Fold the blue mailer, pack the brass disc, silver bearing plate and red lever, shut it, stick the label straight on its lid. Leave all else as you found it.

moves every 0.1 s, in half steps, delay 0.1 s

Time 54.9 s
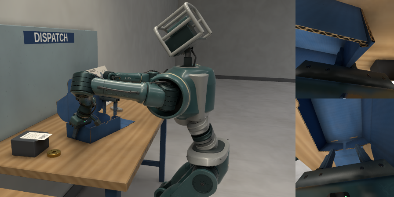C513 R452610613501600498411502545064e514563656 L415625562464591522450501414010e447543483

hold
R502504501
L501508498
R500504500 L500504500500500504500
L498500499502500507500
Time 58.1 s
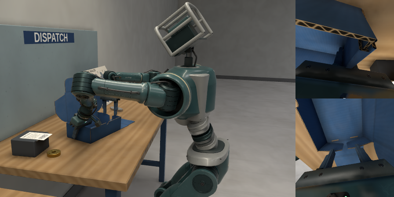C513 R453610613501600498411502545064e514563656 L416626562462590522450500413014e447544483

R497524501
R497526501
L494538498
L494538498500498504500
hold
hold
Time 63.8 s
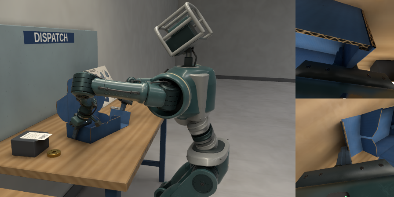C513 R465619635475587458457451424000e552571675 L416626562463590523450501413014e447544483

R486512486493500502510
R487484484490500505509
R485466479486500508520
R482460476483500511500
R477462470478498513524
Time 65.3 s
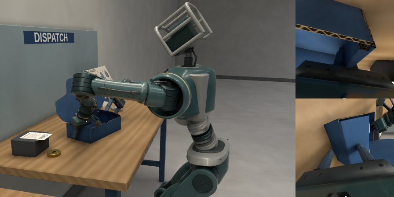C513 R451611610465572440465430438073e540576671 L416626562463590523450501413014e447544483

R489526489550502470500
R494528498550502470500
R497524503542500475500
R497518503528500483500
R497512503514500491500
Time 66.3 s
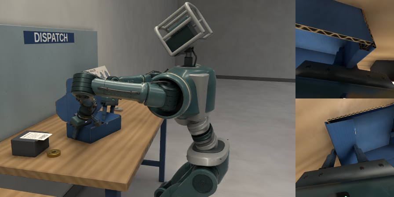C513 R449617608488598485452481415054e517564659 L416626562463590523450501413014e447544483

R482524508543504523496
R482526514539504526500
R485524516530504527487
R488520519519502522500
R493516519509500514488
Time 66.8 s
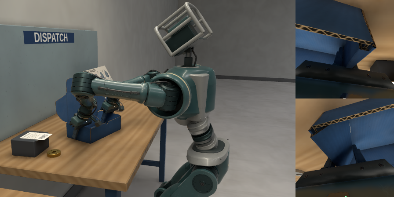C513 R446622610467592518451499413042e513562656 L416626562463590522450501413014e447544483

R499510519504500506500
R505506521502502501488 L493536495
R507502526
R508496524503502499490 L492536493
R505494521
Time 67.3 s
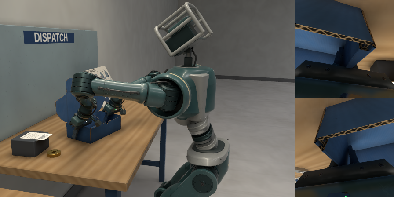C513 R446623613460589521451499413024e516563659 L416626562463590523450501413014e447544483

R502496518
R499498513
R496500509503502499493 L492536493
R495502507
hold
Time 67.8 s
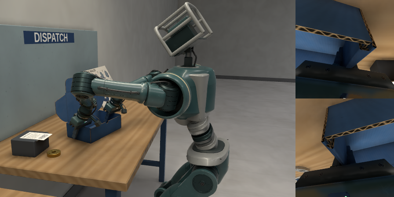C513 R447622614460589522451499413013e517562659 L415626562463590522450501413014e447544483

hold
R497502507503502499497
R497502507501500498497
hold
hold
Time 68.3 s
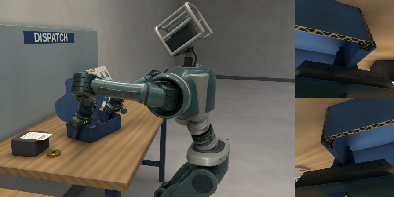C513 R447622614460589522451500413011e517562659 L415626562463590522450501413014e447544483

hold
hold
hold
hold
R496504505
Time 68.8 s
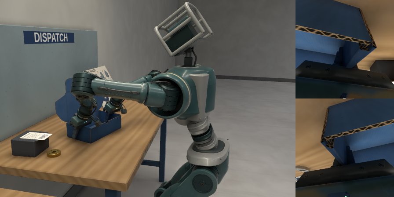C513 R447622614460589523451500413011e517562659 L415626562463590522450501413014e447544483

R496506505
R496510505
R496510505
hold
hold
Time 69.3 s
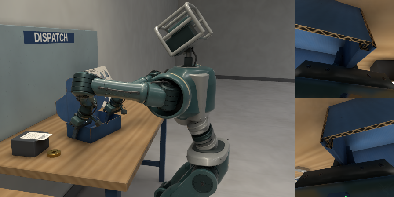C513 R447623615460589522451500413010e517563659 L416626562462590522451500413014e447544484

R495504502
hold
R497504503
R497510503
R497518503
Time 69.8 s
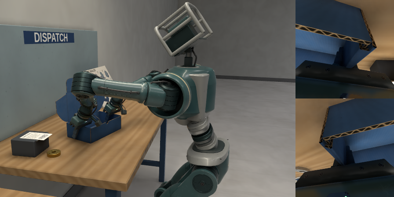C513 R447624615460589522451500413010e517563659 L416626562462590522451500413014e447544484

R497526503
R498538506
R498546506501500498500
R498550506501500498504
hold
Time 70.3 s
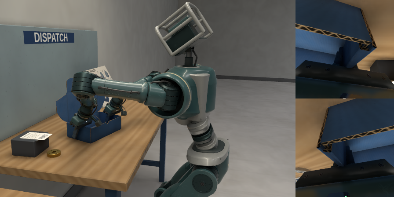C513 R447625615460589523450500413010e516564659 L416626562462590522451500413014e447544484

R498540506
R497536507
R495532507
hold
hold
R495528507504500501526 L493530491502500505526
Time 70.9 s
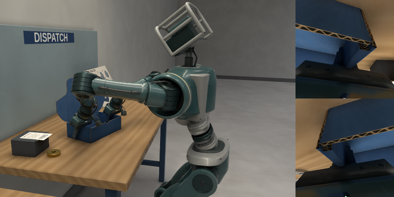C513 R447626614461590521450499413014e516564659 L416626562462590522451500413014e447544484

R495520507 L492522493
R495508507 L495510496
R496494505 L497492497503500503500
R500470500498500495500 L500468494499502497500
R508444495492500486500 L503442493495502490500
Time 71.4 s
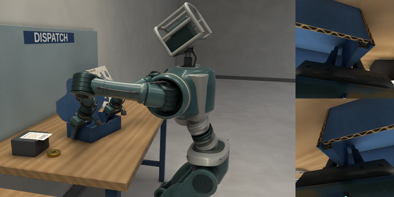C513 R447625615462590522450500413040e517563659 L416625562463590521451500413040e447543483

R516426493488500480500 L509424488489500483500
R520420493486500475500 L514420482486500475500
R527420491485500473500 L521420478485500473500
R534426485485500473500 L528426477485500473500e510464502
R532444484487500478500 L529444481487500478500e509470504
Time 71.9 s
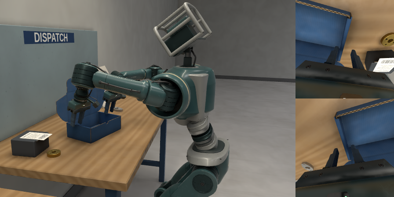C513 R451606613480597512451501413040e517554659 L419606557480597511451500413040e450534481

R524464488491500486500 L523462485491500484500
R514484492495500492500 L512482492495500492500
R503496497
hold
L500502500
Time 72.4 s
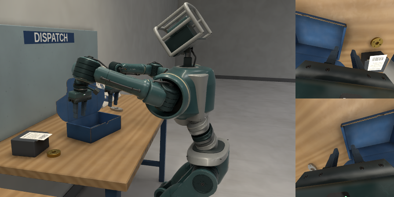C513 R457597611492600505451500413040e516550659 L423596554492600505450500413040e451529481

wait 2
R502502501
L501500498
hold
L500500500
hold
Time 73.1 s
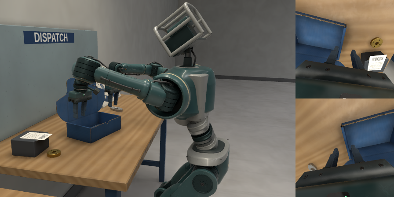C513 R457597611492600505451500413040e516550659 L424596554492600505450500413040e451529481

hold
R505498519 L494508483499496502540
R511494543499496497500 L483514461500492504540
R518488569497494497500 L473520436503490508540
R523484589498494495500 L465528418505488508540
R526482598498492495500 L460530409505484510534e523518423
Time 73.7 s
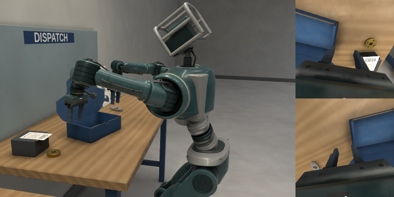C513 R461594625495600503454500411040e525550666 L418601541486599506457499410067e453533470

R524484599498492495500 L461532408505484510500
R524484597498492495500 L462530410505484510500
R525484591498492495500 L464530411505484510500
R519488572500494496500 L470524428503488510500
R512494546 L478516451502492507500
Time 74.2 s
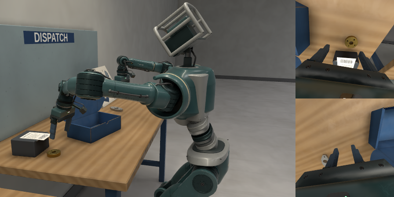C513 R466590648499600500460499408040e536550672 L409608519477597507470500405092e460538454

R505498521501498498500 L488510476
L497504492
hold
hold
hold
L500500500
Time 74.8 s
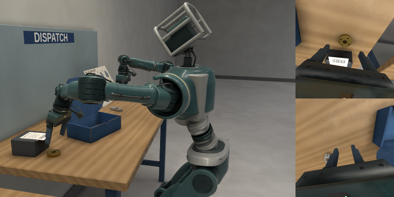C513 R467590652500600500461500408040e539550673 L407610515475596507472500404092e462541450

hold
R500498500 L500498500
hold
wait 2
L493514502
L488530504e491500512
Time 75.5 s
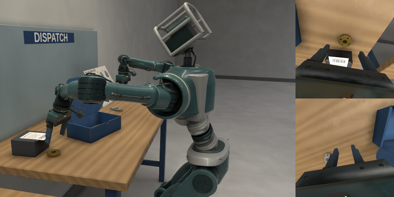C513 R467589652500600500461500408040e538550673 L407609515474596507472500404092e462541450

L483548504
L481558504
L488558504
L495548502e492528505
R500500500 L497536501e496526500
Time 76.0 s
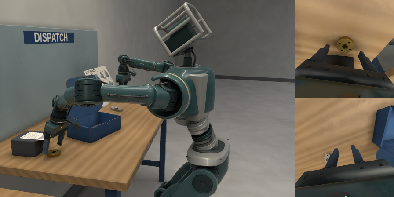C513 R467589652500600500461500408040e538549673 L403624516475596507472500404092e458545455

L499528497
L500518500
L502512501
hold
hold
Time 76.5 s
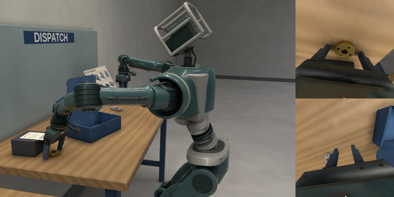C513 R467589652500600500461500408040e538549673 L403628516474596508472500404092e457548455

L500504500
L500500500498500499460
L500498500498500499460
L500498500500500500460
L500500500500500500460
L502500501500500500460
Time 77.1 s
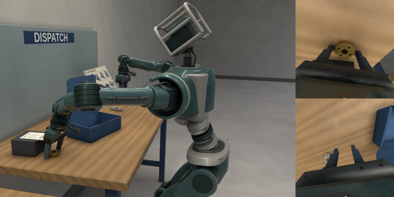C513 R467590652500600500461500408040e538549673 L403628516475596507472500404066e457548455

L502500501500500500460
L500500500500500500490
L500500500500500500490
L500500500500500500490
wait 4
L507486498
L514470497
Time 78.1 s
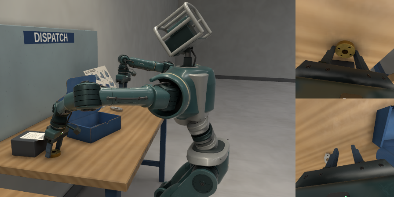C513 R467590652500600500461500408040e538549673 L403628516475597507472500404058e458547454

L522450498
L533434502
L537428521500502500500
L539430539500506500500
L540434558500508500500
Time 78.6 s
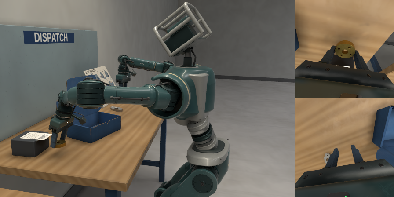C513 R467589652500600500461500408040e538549673 L411613518475596508471500404058e461543451

L540440569500510500500e484466537
L537458581500510500500e477462553
L534476590500508500500
L531490596500508500500
L532494598500508500500
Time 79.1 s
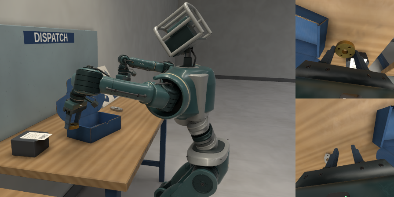C513 R467590652500600500461500408040e538550673 L420602537475596509464500407058e456535461

L532494598500508500500
L532494600502508501500
L532496598502508501500e485488589
L532496598500508500500e490488591
L531496598500508500500e495494590
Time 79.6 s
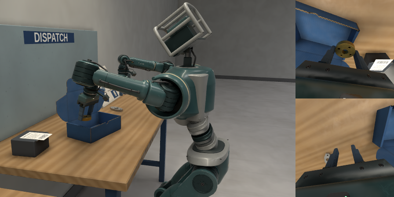C513 R467589652500600500461500408040e538549673 L429601564476596511457499410058e450532485

L529496595503508499500e500498588
L526494577502506501500
L518496552500504500500
L509498527
hold
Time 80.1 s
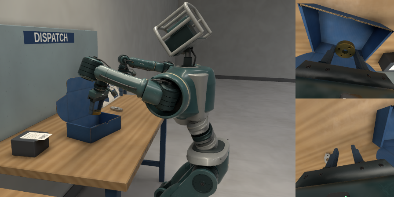C513 R467590652500600500461500408040e538549673 L436600587477597512451499413058e450532507

hold
hold
L490508505
L480522512
L473540515
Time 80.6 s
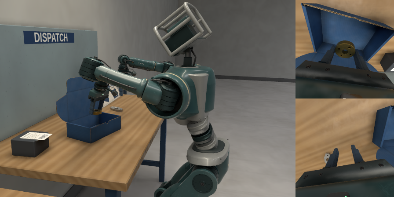C513 R467590652500600500461500408040e538549673 L435602588477597512452500413058e449533508

L472556517
L480572514
L491580507
L497572501
L501556498
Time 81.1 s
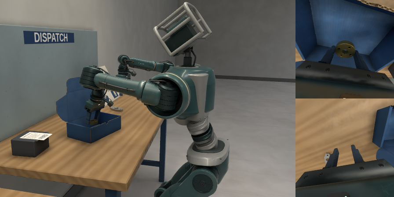C513 R467590652500600500461500408040e538549673 L430620591477597512452500413058e448545514

L502536501
L500522500500500500513
hold
L501502498
hold
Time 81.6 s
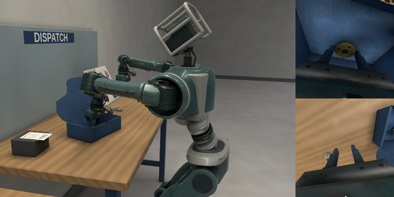C513 R467589652500600500461500408040e538549673 L430627591477597512451500413071e448548514

hold
hold
L502484501
L503464499
L503440497
L507426494500500500517
